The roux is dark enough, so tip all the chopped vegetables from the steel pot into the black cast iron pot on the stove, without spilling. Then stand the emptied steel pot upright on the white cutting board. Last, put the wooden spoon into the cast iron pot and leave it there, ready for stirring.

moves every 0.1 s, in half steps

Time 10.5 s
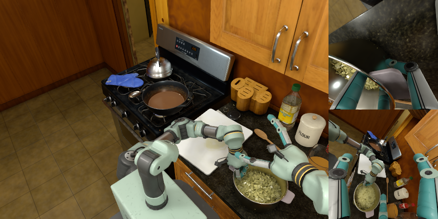C540 R560650376470530591593487535142t500418647i571541647m429541647e602689293 L562754420517597483432524569000t500513645i505500647m496500647e500722469

hold
hold
L498492498
L500488496
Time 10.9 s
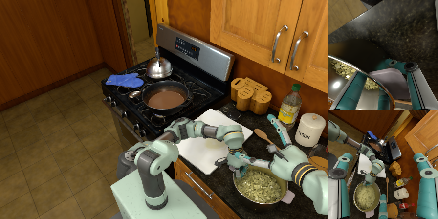C540 R560650376470530591593487535142t500418647i571541647m429541647e602689293 L562754420517597483432524569000t500514645i505500647m496500647e500722469

L503476492502500500500
L507462491504500502500
L510442487507500505500
L512426485509502507500
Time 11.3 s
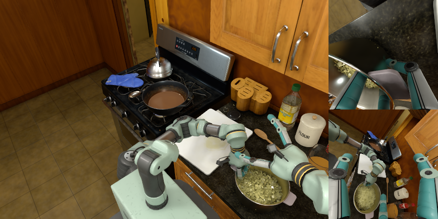C540 R560650376470530591593487535142t500418647i571541647m429541647e602689292 L564750419515598486431521569000t500514645i505500647m496501647e502719468

L510408487511502509500t500475484m535517466
L507394493511504509500
L499378510507510507500
L490380529503518504500
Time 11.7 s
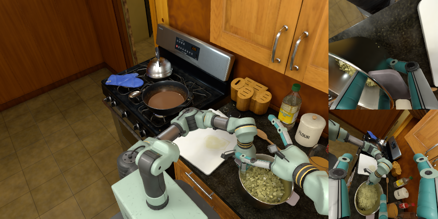C540 R560650376470530591593487535142t500418647i571541647m429541647e602689292 L565736418507600493432510572001t500516646i505502647m496502647e510703465

L477388556500530500500
L469402577497538496500
L461418592497546496500
L458430600495550495500
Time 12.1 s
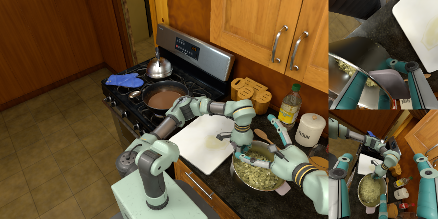C540 R560650376470530591593487535142t500418647i571541647m429541647e602689293 L561723429504600494447508584001t500516646i505502647m496502647e505689469

L458444598495552495500
L460454596495552495500
L461460592497552496500
L461462588497552496500
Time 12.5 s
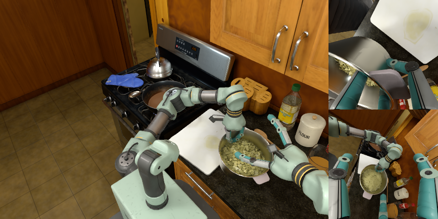C540 R560650376470530591593487535142t500418647i571541647m429541647e602689292 L556717444503600493472507596001t500516646i505502647m496502647e494682475

L461464586496552498500
L462464582496552498500
L464464580496552498500
L462466578496552498500
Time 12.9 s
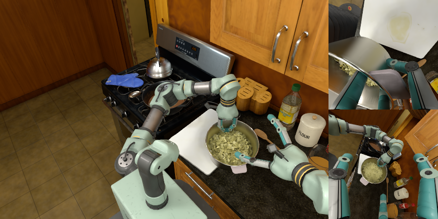C540 R560650376470530591593487535142t500418647i571541647m429541647e602689292 L550714457501600494499506600001t500516646i505502647m496502647e485676479

L465466574496552500500
L463468572496552500500
L465468570496552502500
L466468568496552500500
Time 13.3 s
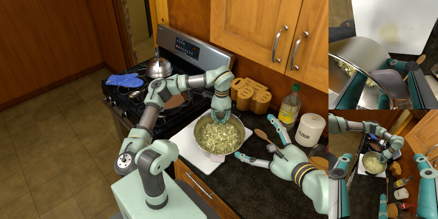C540 R560650376470530591593487535142t500418647i571541647m429541647e602689292 L546710468500600495526505597001t500516646i505502647m496502647e479671480

L466470566496552502500
L466470564496552500500
L467472558498550502500
L471474553498544502500
